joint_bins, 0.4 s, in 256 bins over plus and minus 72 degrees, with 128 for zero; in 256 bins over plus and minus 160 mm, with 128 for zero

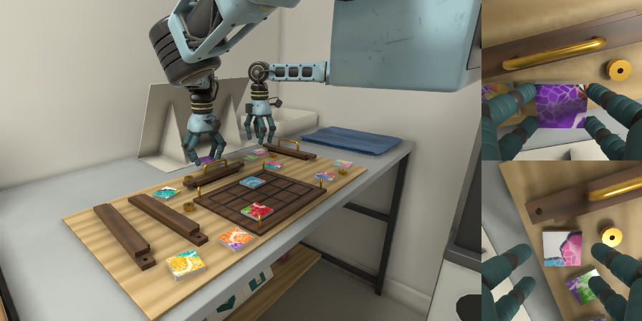R joints 49 34 -52 72 -125 90 43, 548 -254 67, 0 0 -100, -96 28 0, 54, tips 19 -36 131, 19 35 131, -19 35 131, -19 -35 131. L joints 67 -2 -82 45 -113 79 124, 546 -5 58, 1 0 -100, 24 97 0, 44, tips 19 30 131, 19 -31 131, -19 -31 131, -19 30 131. Torso joints 761. Base. Camera -76 490 332, 65 -68 -34, -72 -69 -1

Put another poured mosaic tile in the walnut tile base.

128 128 128 128 128 128 128 125 128 128 128 128 128 128 128 128 128 128 128 128 133 151 124 173 134 136 78 67 128 128 128 128 128 128 128 128 128 128 128 128 128 128 128 128
